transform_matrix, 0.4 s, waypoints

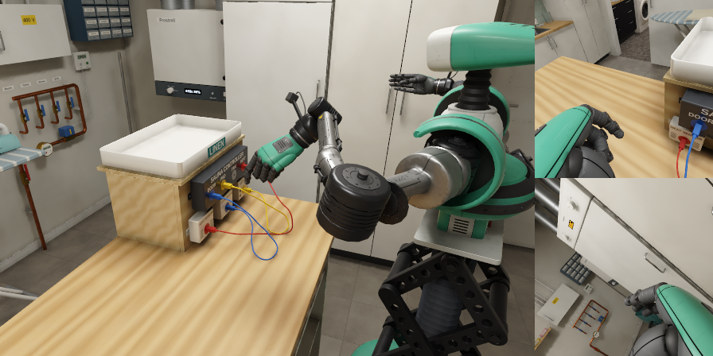R 311 -506 1282, 85 53 -2, 53 -85 -2, 96, tips 15 -12 123, 21 106 124, 4 106 125, -13 107 122, -28 104 102. L 430 273 1145, 39 -18 -90, -43 -90 0, 49, tips 15 -3 124, 15 -91 125, 6 -43 74, -10 -41 66, -22 -39 59. Base. Camera -24 993 1540, 47 -77 -43, -85 -53 1
right matrix: 0.025 0.532 0.846 0.311 -0.006 -0.847 0.532 -0.506 1.000 -0.019 -0.018 1.282; gripper: 0.096; thumb: 0.015 -0.012 0.123; index: 0.021 0.106 0.124; middle: 0.004 0.106 0.125; ring: -0.013 0.107 0.122; little: -0.028 0.104 0.102
left matrix: 0.818 -0.427 0.386 0.430 -0.387 -0.904 -0.180 0.273 0.426 -0.002 -0.905 1.145; gripper: 0.049; thumb: 0.015 -0.003 0.124; index: 0.015 -0.091 0.125; middle: 0.006 -0.043 0.074; ring: -0.010 -0.041 0.066; little: -0.022 -0.039 0.059
base: 0.000 0.000 0.000

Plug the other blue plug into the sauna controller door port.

done
